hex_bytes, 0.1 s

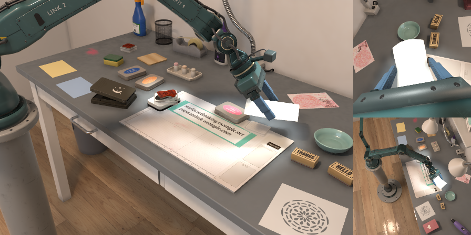R 260 488 831, 62 76 -20, -31 0 -95, 84. Camera 582, 0 53 85, 100 0 0

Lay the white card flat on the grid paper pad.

7A88F47BD79E7FE8763C8
